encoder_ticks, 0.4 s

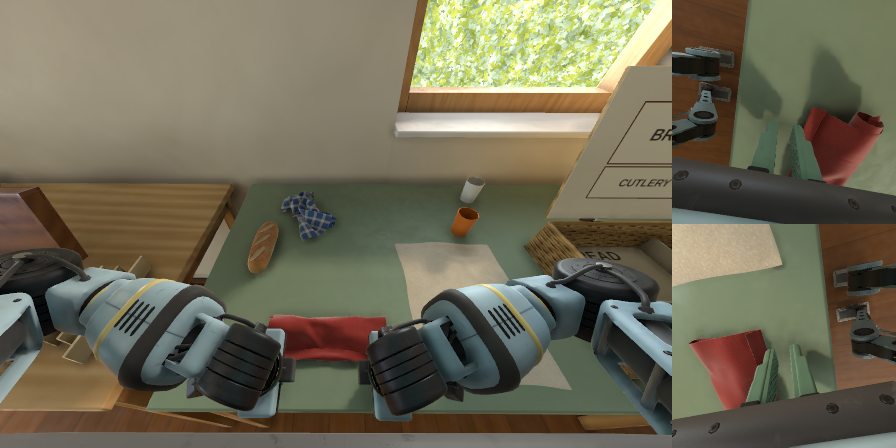R joints 92 27 -98 137 54 -97 21, 289 -81 22, 16 -1 -99, -99 0 -16, 16. L joints 97 33 -103 140 54 -91 20, 292 112 23, 16 1 -99, 99 0 16, 16. Torso joints 420. Base. Head 0 45. Camera 188 0 531, 71 0 -70, 0 -100 0
3090,2352,934,3609,2659,944,2282,16,3148,2422,880,3645,2665,1007,2274,16,420,0,0,2048,2049,2558

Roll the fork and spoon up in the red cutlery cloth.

3099,2362,986,3595,2779,956,2252,16,3161,2438,928,3629,2791,1030,2231,16,420,0,0,2048,2049,2559
